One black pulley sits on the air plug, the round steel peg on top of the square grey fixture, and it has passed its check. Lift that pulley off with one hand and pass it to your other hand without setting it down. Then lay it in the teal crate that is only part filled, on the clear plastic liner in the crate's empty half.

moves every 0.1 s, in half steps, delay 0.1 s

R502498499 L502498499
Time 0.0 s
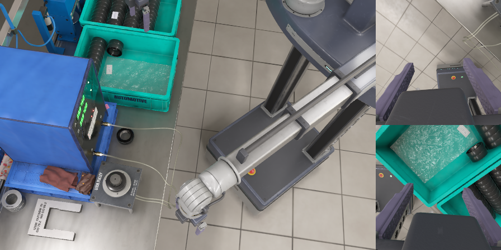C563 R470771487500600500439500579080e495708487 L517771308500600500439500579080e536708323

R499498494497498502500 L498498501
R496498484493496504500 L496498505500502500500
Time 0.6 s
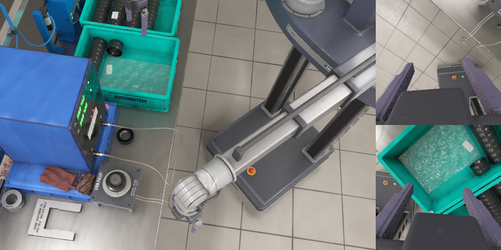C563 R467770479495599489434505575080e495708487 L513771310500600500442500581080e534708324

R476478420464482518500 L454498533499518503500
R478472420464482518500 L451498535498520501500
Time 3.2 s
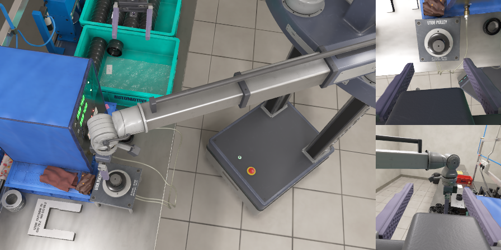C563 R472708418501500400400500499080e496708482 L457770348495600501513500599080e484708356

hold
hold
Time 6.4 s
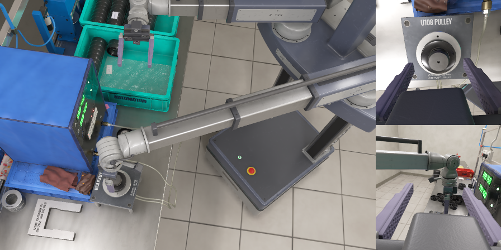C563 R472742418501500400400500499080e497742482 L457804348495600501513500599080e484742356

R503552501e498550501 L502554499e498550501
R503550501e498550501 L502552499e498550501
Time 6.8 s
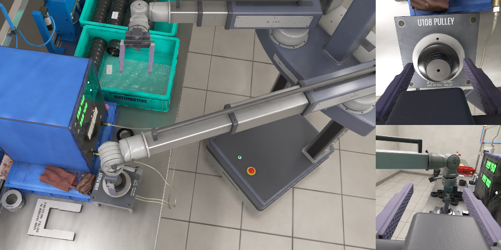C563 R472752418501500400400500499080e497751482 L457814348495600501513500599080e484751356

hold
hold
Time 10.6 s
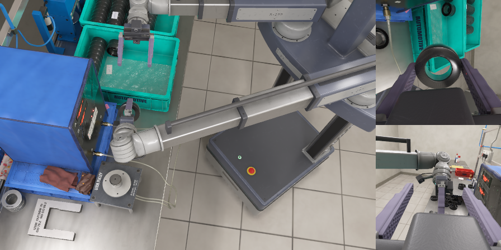C563 R472741418501500400400500499080e497740482 L468775401496554584504416554070e494740357

L515412540545496498500
L514410533543496499500
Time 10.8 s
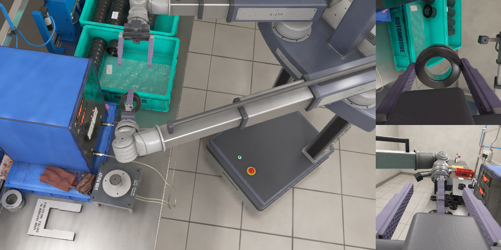C563 R472741418501500400400500499080e497740482 L469767405496542591502409542070e496740358

L513406527545498498500
L511404519545498498500
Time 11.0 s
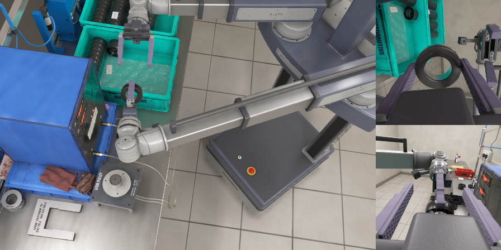C563 R472741418501500400400500499080e497740482 L470758409495528596501404528070e497740358

L511410512541498500500
L510428506532498500500
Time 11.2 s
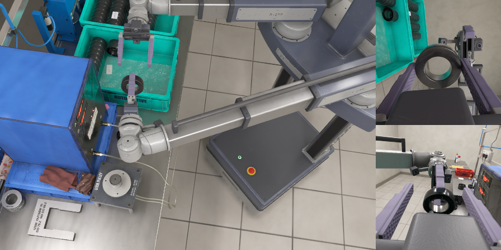C563 R472741418501500400400500499080e497740482 L471749410494514599500401514070e499740358

L508448502522498499500
L504470500513498499500
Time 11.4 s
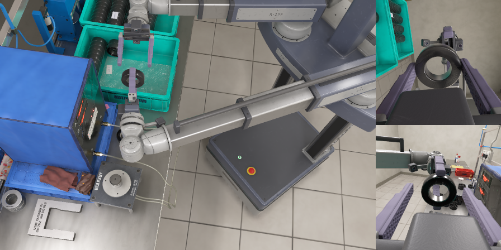C563 R472741418501500400400500499080e497740482 L472743411494504600500400504070e500740358

L503486501
hold
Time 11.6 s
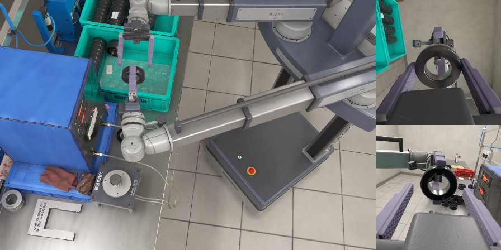C563 R472741418501500400400500499080e497740482 L472741411493500600500400500070e500740358

hold
hold
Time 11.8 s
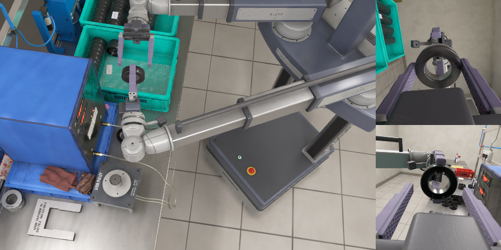C563 R472741418501500400400500499080e497740482 L472741411493500600500400500070e500740358

hold
hold
L504498500
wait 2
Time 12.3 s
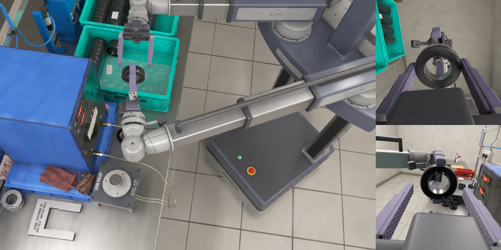C563 R472741418501500400400500499080e497740482 L472741411493500600500400500070e500740358

hold
R503498485
R503498469
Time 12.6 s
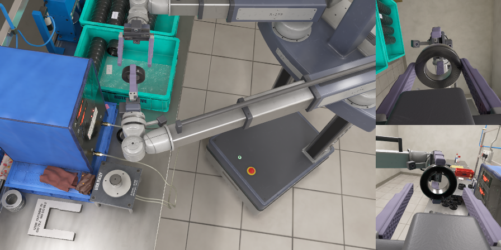C563 R472741417501500400400500499080e497740481 L472741411493500600500400500070e500740358

R503498457
R503498460
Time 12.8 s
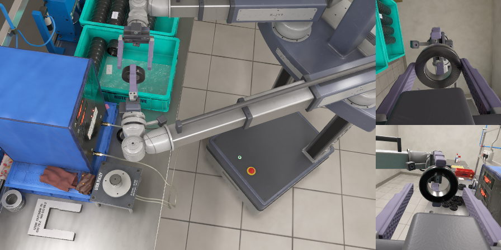C563 R472741413501500400400500499080e497740478 L472741411493500600500400500070e500740358

R502496467
R503496477
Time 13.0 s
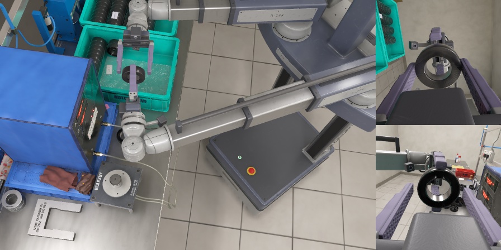C563 R472741410501500400400500499080e497740475 L472741411493500600500400500070e500740358

hold
R503498496
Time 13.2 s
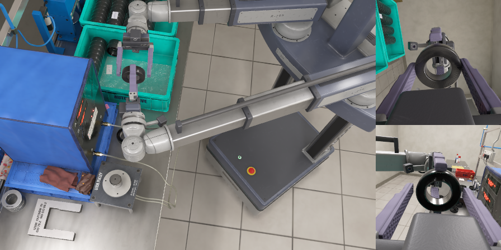C563 R472741408501500400400500499080e497740474 L472741411493500600500400500070e500740358

R502498499
R502498499500500500478
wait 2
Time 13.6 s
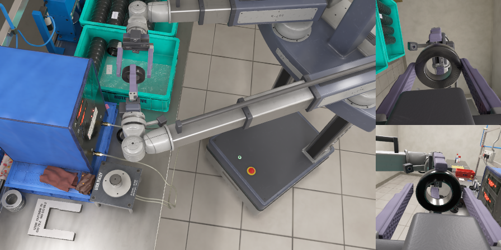C563 R472741408501500400400500499080e497740474 L472741411493500600500400500070e500740358

hold
hold
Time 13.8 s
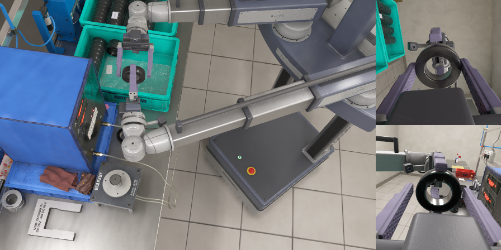C563 R472741408501500400400500499074e497740474 L472741411493500600500400500070e500740358

hold
hold
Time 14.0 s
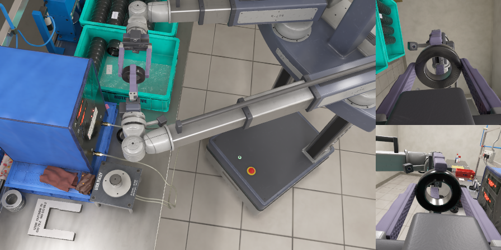C563 R472741408501500400400500499069e497740474 L472741411493500600500400500070e500740358

hold
hold
hold
L502498499500500500510
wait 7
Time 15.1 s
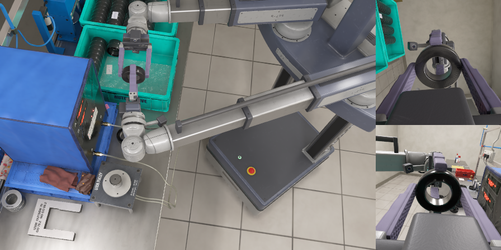C563 R472741408501500400400500499069e497740474 L472741411493500600500400500070e500740358

hold
hold
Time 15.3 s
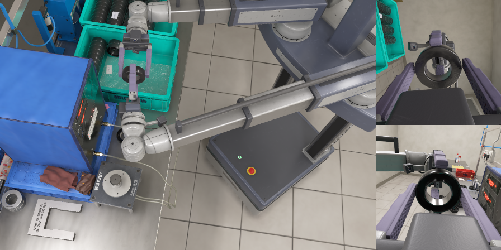C563 R472741408501500400400500499069e497740474 L472741411493500600500400500080e500740358

L503496494
L503496485
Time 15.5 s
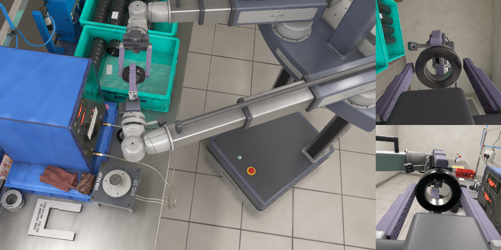C563 R472741408501500400400500499069e497740474 L472741411493500600500400500080e500740358

L502496471
L504498461
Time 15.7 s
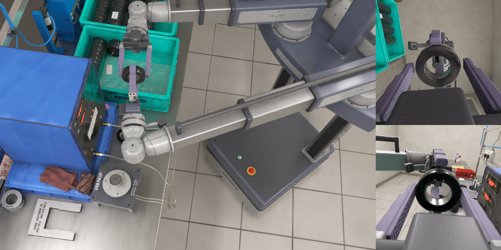C563 R472741408501500400400500499069e497740474 L472741408493500600500400500080e500740355

R503504501503500501500 L507498459
R503516501509500500500 L512498464
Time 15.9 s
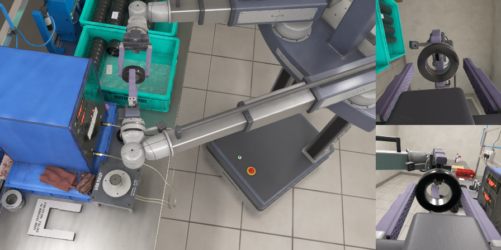C563 R472741408501501400400500499069e497740474 L472741404493500600500400500080e500740352

R503538505519500501500 L520496470
R501562511530500499500 L529496479
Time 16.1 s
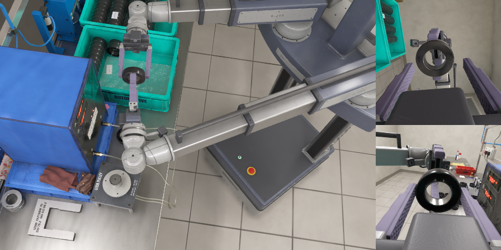C563 R472744408501506400400500499069e497740474 L474741401493500600500400500080e501740349

R501580518538500502500 L536498487
R500588525542498502500 L539498492
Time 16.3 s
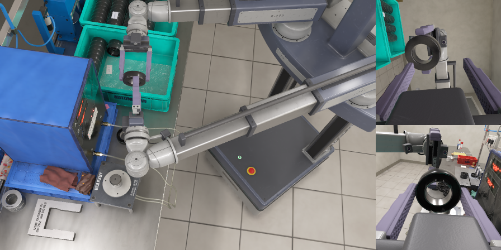C563 R472752410501518402400500499069e497740475 L477741400493500600500400500080e504740348

R501590531544498501500 L536498494
R501588538544500501500 L528496496
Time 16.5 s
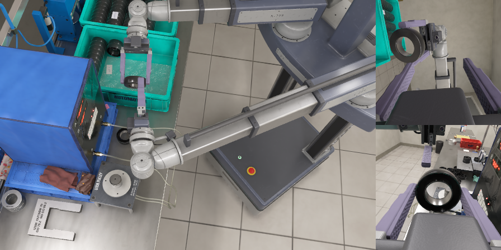C563 R472761413502533406400500498069e496740475 L481741399493500600500400500080e508740347

R501584543544500501500 L515496498
R501580550544500501500
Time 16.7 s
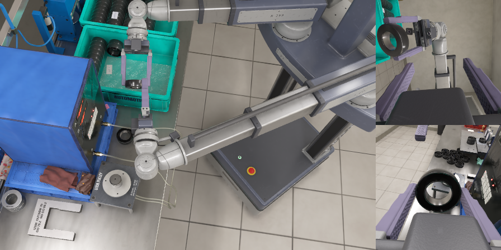C563 R472770417501546411400500498069e496740475 L482741399493500600500400500080e509740347

R499576556542500502500
R499574563542500502500
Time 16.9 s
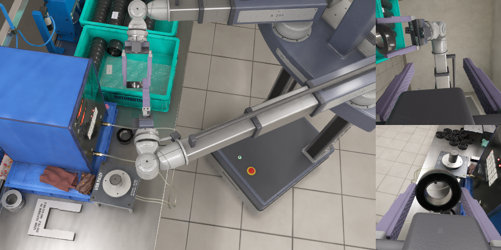C563 R472775421501556417400500498069e496740476 L482741399493500600500400500080e509740347

R499570567544500501500
R499564572544500501500
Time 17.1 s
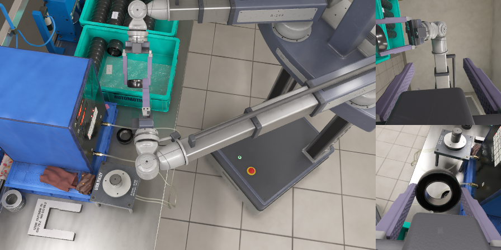C563 R471784429501570429400500498069e496740476 L482741399493500600500400500080e509740347

R501558575544500501500
R501552580542500502500
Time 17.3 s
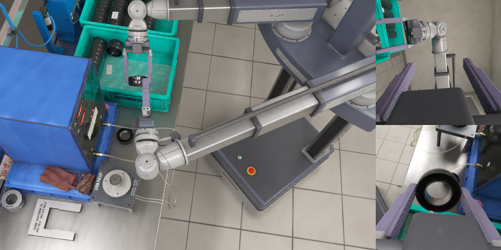C563 R471791436501580440400500498069e496740477 L482741399493500600500400500080e509740347

R500548585542500502500
R500542590544500501500
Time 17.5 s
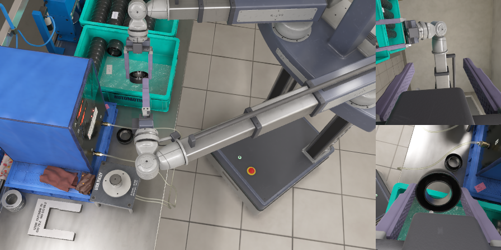C563 R471795445501588452400500498069e496740477 L482741399493500600500400500080e509740347

R500536590544500501500
R501528591542500502500
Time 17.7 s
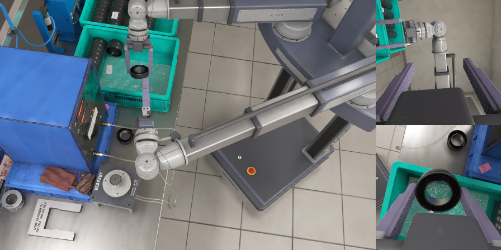C563 R471799454501594465400500498069e496740478 L482741399493500600500400500080e509740347

R499522592542500502500
R500516594541500500500
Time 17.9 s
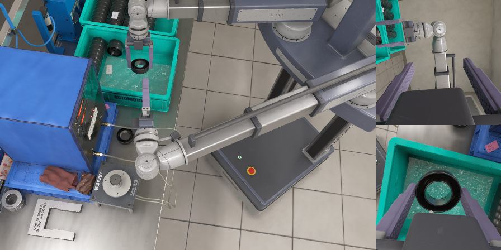C563 R471802463500598479400500498069e496740478 L482741399493500600500400500080e509740347

R499508581537500500500
R499504560528500500500
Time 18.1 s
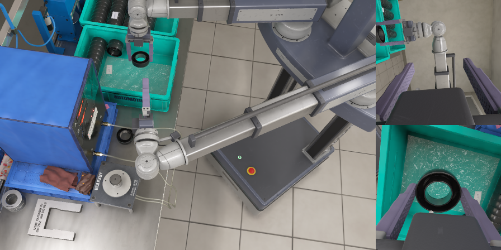C563 R470803472500600492400500498069e495740479 L482741399493500600500400500080e509740347

R499500535516500500500
R502498515507500501500
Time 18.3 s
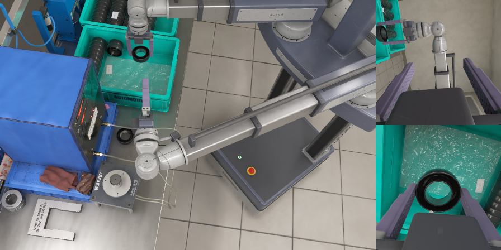C563 R470803476500600499400500498069e495740479 L482741399493500600500400500080e509740347

R502498503503500501500
hold
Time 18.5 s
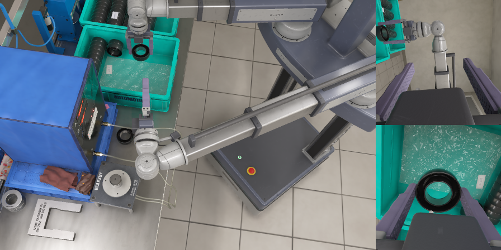C563 R470803477500600500400500498069e495740479 L482741399493500600500400500080e509740347

R502498499
hold
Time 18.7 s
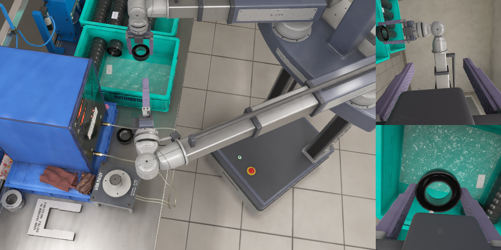C563 R470803477500600500400500498069e495740479 L482741399493500600500400500080e509740347

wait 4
R502502499 L503500498
R502510499e500512500 L503508498e500512500
R502522499e500524500 L502522499e500524500
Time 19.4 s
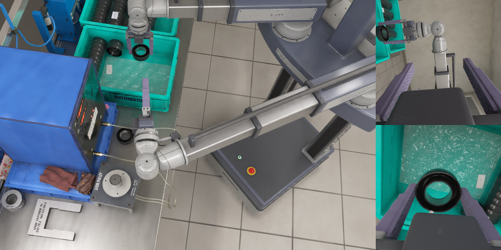C563 R470804477500600500400500498069e495741479 L482741399493500600500400500080e509741347

R502534499e500536500 L503534501e498536501
R502548499e500544500 L503546501e498544501
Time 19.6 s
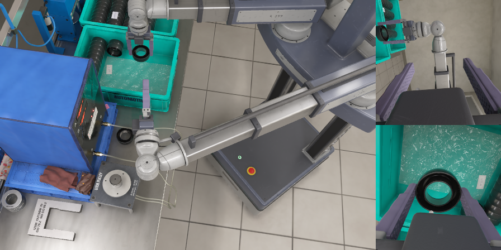C563 R470805476500600500400500498069e495742479 L482743399493500600500400500080e509742347

R502558499e500548500 L502556499e500548500
R503558501e500548500 L502556499e497548499
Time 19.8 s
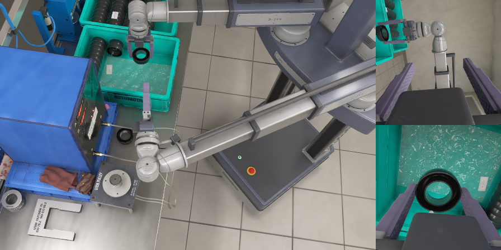C563 R470811476500600500400500498069e495749479 L482749399493500600500400500080e509749347

R503560501e500548500 L502556499e499548498
R502560499e500548500 L503554501e500548500
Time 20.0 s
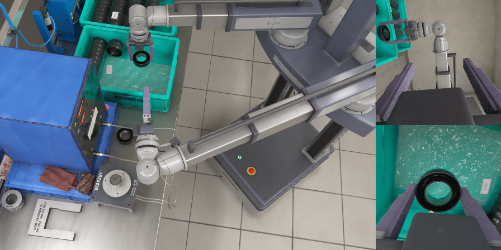C563 R470816476500600500400500498069e495754479 L482754399493501600500400501080e509754347

R502560499e498548501 L502552499e500548500
R502558499e500548500 L502548499e500548500
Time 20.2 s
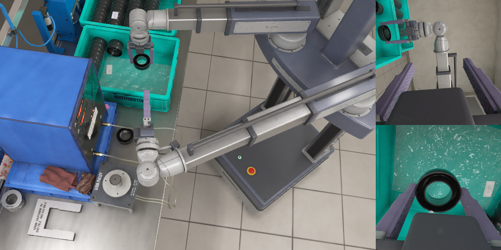C563 R470821476500600500400500498069e495759479 L482760399493502600500400502080e509759347

R503560501e500548500 L502550499e500548500
R502560499e500548500 L503552501e500548500
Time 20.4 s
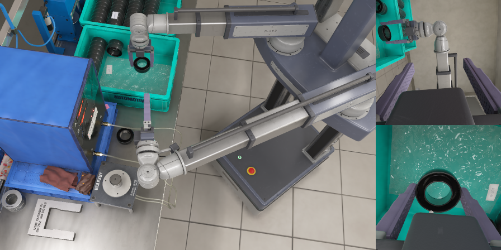C563 R470826476500600500400500498069e495764479 L482764399493501600500400501080e509764347

R500560500e498548501 L503552501e500548500
R500558500e498548501 L503548501e500548500
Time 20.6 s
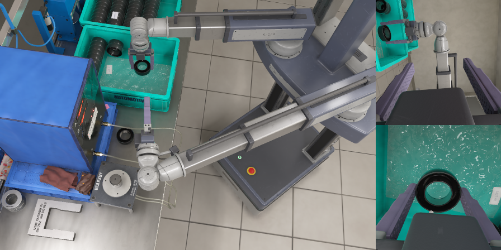C563 R470831476500600500400500498069e495769479 L482770399493502600500400502080e509769347

R502560499e500548500 L502550499e499548498
R502558499e500548500 L502550499e499548498
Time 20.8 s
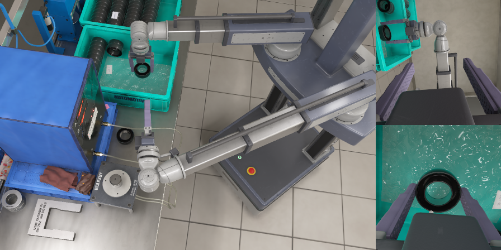C563 R470836476500600500400500498069e495774479 L482774399493501600500400501080e509774347

R502554499e500548500 L502546499e499548498
R503544501e500546500 L502534499e500546500
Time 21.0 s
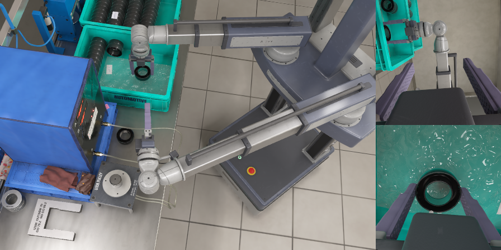C563 R470841476500600500400500498069e495779479 L482779399493501600500400501080e509779347

R503528501e500530500 L502520499e500530500
hold
